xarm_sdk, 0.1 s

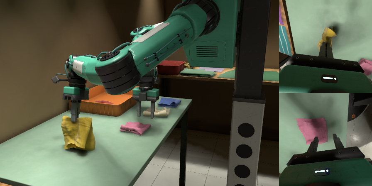R 305 147 78, 0 1 -100, -100 0 0, 52. L 499 413 127, 0 24 -97, 1 -97 -24, 3. Base. Camera -103 1239 489, 36 -90 -26, -93 -37 -1
right.set_servo_cartesian([305.2, 146.8, 77.9, -179.8, 0.3, -90.0])
right.set_gripper_position(401)
left.set_servo_cartesian([498.8, 412.6, 127.3, -166.0, -0.1, 0.4])
left.set_gripper_position(21)
base.move(0.0, 0.0, 0.0)

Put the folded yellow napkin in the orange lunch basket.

right.set_servo_cartesian([305.4, 146.7, 77.8, -179.8, 0.3, -90.0])
left.set_servo_cartesian([498.5, 412.5, 127.2, -166.0, -0.1, 0.4])
left.set_gripper_position(29)
base.move(0.1, 0.0, 0.0)
